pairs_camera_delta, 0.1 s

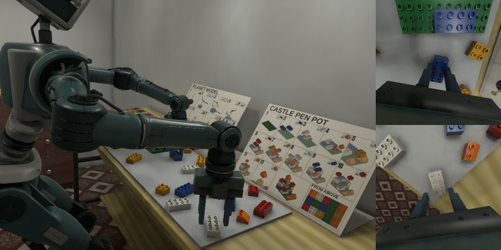R 62 226 676, -8 96 25, 100 8 2, 48. L -47 117 1143, -7 96 26, 94 -2 33, 30. Base. Camera 441, 8 -96 -26

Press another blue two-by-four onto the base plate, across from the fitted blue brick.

L: position x=+1 y=-5 z=-1 rotation rx=+0.0 ry=+0.2 rz=+0.1 grip=-30 | base forward=+0 left=+0 turn_left=+0.0
